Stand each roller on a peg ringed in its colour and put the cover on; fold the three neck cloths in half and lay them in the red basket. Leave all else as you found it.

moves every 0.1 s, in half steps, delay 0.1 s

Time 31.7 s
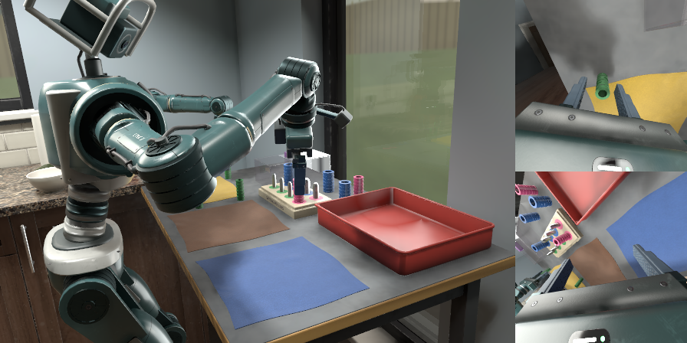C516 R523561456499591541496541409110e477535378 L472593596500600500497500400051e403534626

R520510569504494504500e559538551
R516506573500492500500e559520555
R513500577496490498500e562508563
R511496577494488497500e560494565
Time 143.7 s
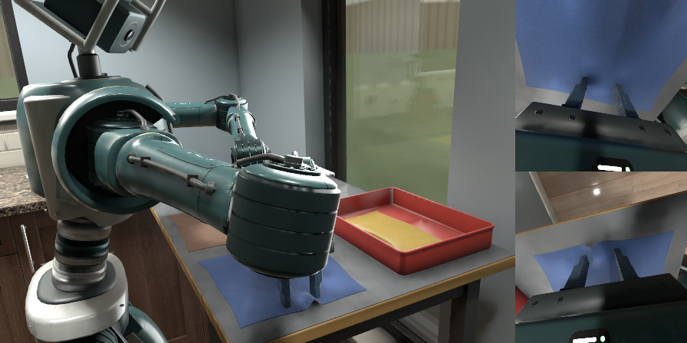C516 R516601403500600500409500459047e509533329 L497601446499600500409499460047e486534518

hold
hold
R504508500500502498493 L504508504502500498493
hold
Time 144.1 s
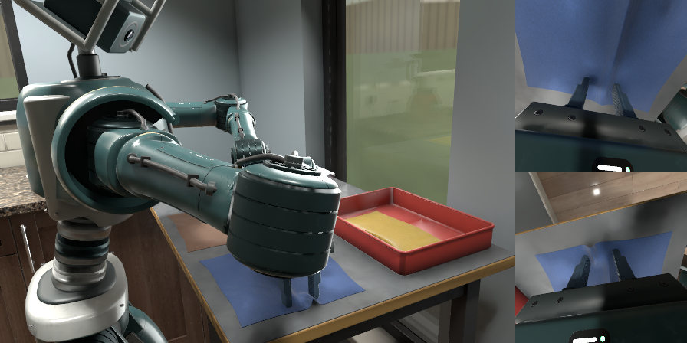C516 R516601403500600500409500459038e509533330 L497601446499600500408499460038e486534519

R502508500500500500500
hold
R504508500502500500494 L504508504502498498494
hold
hold
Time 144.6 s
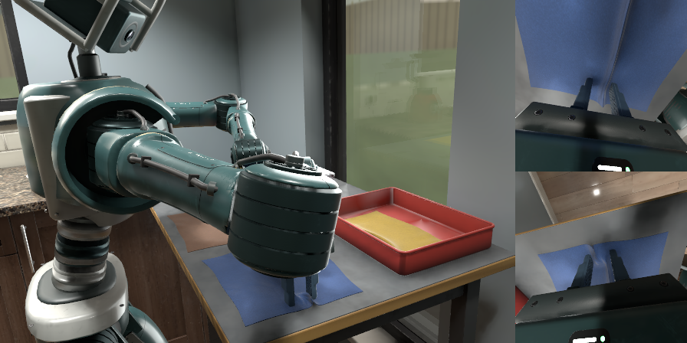C516 R516601403500600500409500459030e509533329 L497601446500600500409500459030e486534519

hold
R504508500500500500493 L506508503502500500493
hold
hold
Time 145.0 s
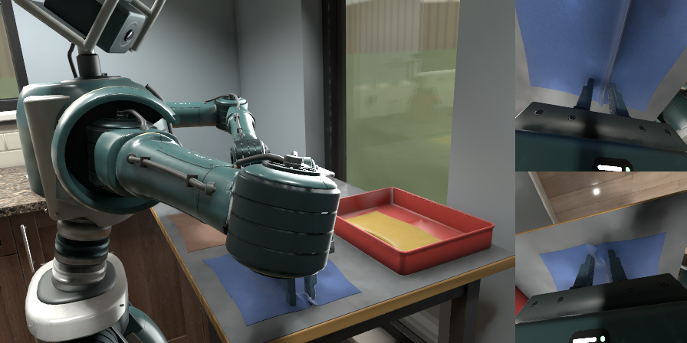C516 R516601403499600500409500459024e509533329 L497601446499600500409500459024e486534518

R502508500500500498500 L506508501500500498500
R502508500500500498494 L506508501500500498494
hold
L504508504
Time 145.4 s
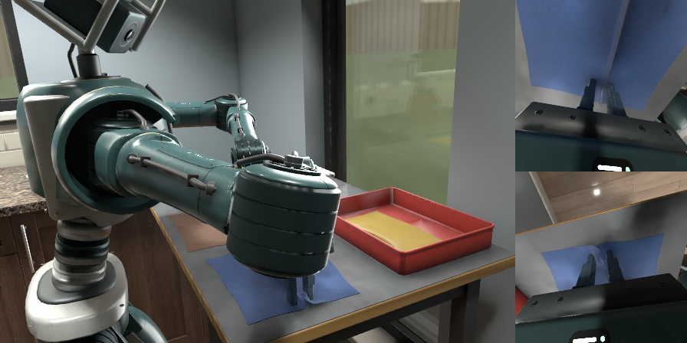C516 R516601403500600500409500459019e509533330 L498601446499600500408500460019e486534519

hold
R504508500500500500492 L504508504502500498494
hold
L504508502500500500497
hold
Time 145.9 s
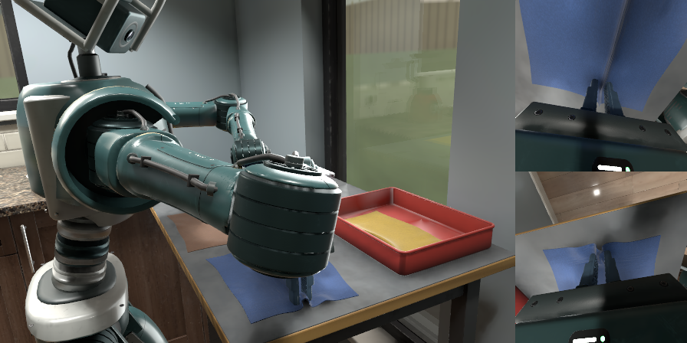C516 R516601403500600500409500459013e509533330 L498601446500600500408500460013e486534518

R504508502500500500494 L504508504502498498497
L504508504502498498500
L504508502500500500497
R502508500
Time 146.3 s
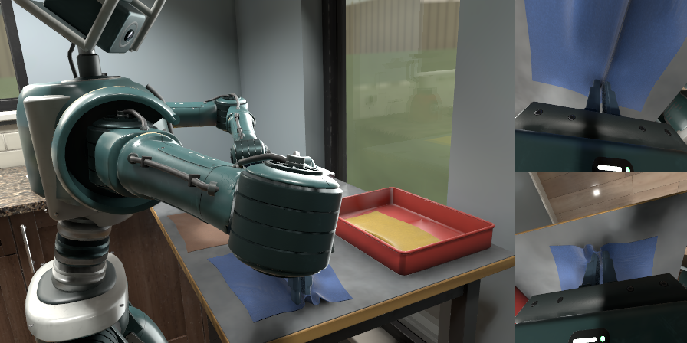C516 R516601403500600500409500459007e509533330 L498601446500600501409500459006e486534518

hold
L504508504
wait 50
R502506500502500500509 L504508504502500500514
R502504500502500500526 L504506504502500500524
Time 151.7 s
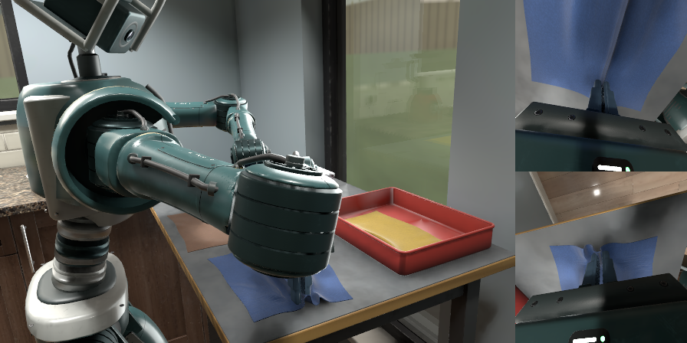C516 R516601403500600500409500459007e509533330 L497601446500600500408500460002e486534519

hold
hold
L496506498500500500500
R498506498498502500518 L496506498500500500511
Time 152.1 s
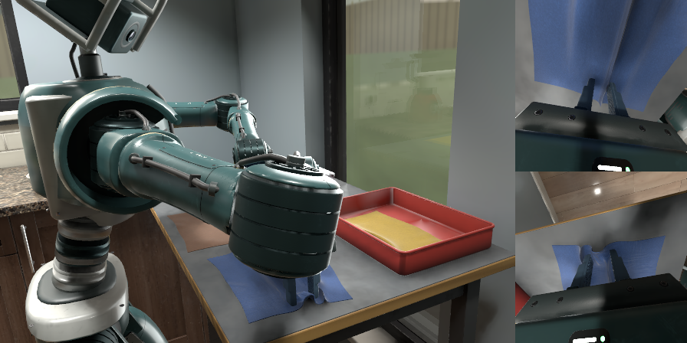C516 R517601404500600501409501459032e509533329 L499601447500600501408500460026e486534519

hold
R496506496500500502500
hold
R494506497500500502517 L496508498500500500511
